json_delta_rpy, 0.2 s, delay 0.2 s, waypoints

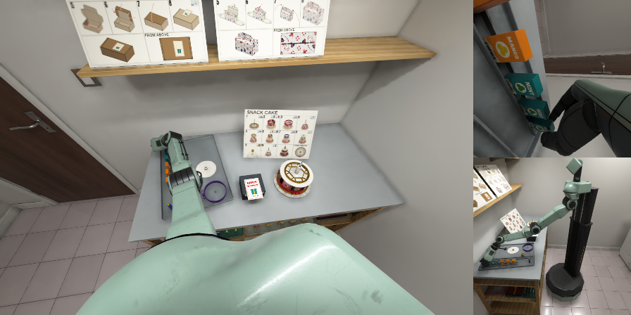R 904 -184 857, 60 -40 -69, 50 86 -7, 11, tips 20 35 149, 20 78 150, 8 52 89, -14 49 80. Base. Head -43 52. Camera 85 -51 1611, 45 -42 -79, -68 -73 0

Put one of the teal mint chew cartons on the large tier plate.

{"arm": {"position": {"x": -0.4, "y": 0.1, "z": -0.4}, "rotation": {"roll": 0.2, "pitch": 0.6, "yaw": -0.5}, "grip": 0.03, "thumb": {"thumb_x": 0.0, "thumb_y": 6.0, "thumb_z": 0.0}, "index": {"index_x": 1.0, "index_y": -4.0, "index_z": 0.0}, "middle": {"middle_x": -0.1, "middle_y": 0.1, "middle_z": 0.9}, "ring": {"ring_x": 0.0, "ring_y": -0.1, "ring_z": 0.7}}, "base": {"forward": 0.0, "left": 0.1, "turn_left": -0.1}}
